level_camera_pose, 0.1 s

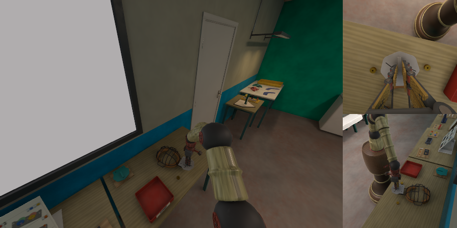R 145 843 612, 0 100 -1, -52 -1 -86, 13. Base. Camera 1770, 0 51 86, 100 0 0
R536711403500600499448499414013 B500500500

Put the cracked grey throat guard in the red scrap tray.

R536710403500600499448499415007
